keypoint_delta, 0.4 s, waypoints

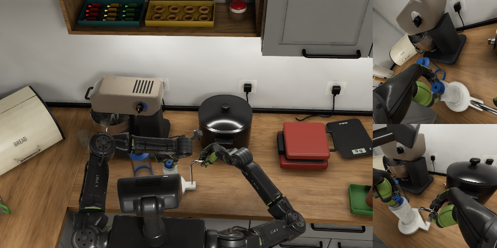R 6 1463 1126, -64 77 -4, -6 -1 100, 10, tips 15 34 125, 23 59 125, 7 59 125, -10 40 67, -21 39 60. L -133 1454 1119, -1 100 0, 73 1 -69, 24, tips 16 -28 124, 23 -66 125, 6 -67 125, -10 -41 58, -21 -40 52. Camera 1637, -3 74 67, 100 4 0

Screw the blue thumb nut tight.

R500500501500501505500501496t500500500i500500500m500500500r500500500l500500500 L499502500468500500536501499t500485496i499506499m500507498r499499498l500499499
